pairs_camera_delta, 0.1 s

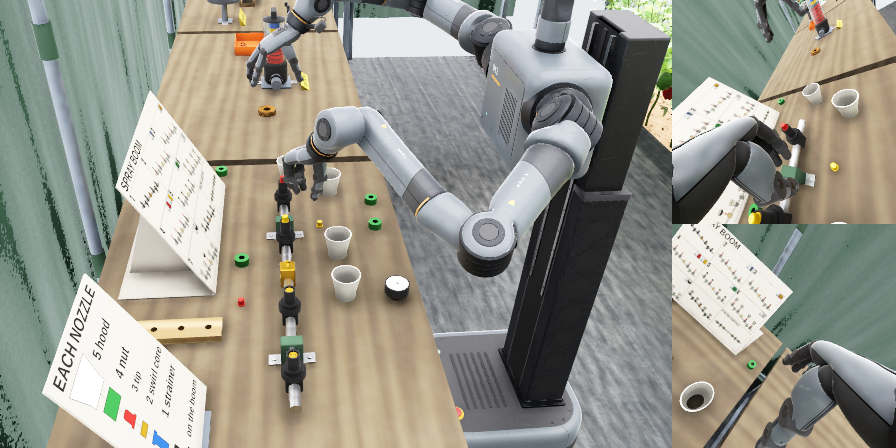R -151 -367 1616, -2 81 59, -98 10 -17, 96, tips 17 -13 122, 29 106 123, 6 107 125, -18 107 121. L -62 -74 1387, -2 82 57, 72 41 -56, 26, tips 17 -25 124, 25 -68 125, 6 -68 124, -13 -40 67. Base. Camera 1716, 2 -82 -57

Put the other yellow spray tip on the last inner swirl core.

R: position x=+0 y=+0 z=+0 thumb thumb_x=+0 thumb_y=+0 thumb_z=+0 | L: position x=+14 y=+0 z=+30 rotation rx=-0.2 ry=+6.5 rz=+4.6 grip=+1 thumb thumb_x=+1 thumb_y=+0 thumb_z=+0 index index_x=+0 index_y=+0 index_z=+0 middle middle_x=+0 middle_y=+0 middle_z=+0 ring ring_x=+0 ring_y=+0 ring_z=+0 | base forward=+0 left=+0 turn_left=+0.0
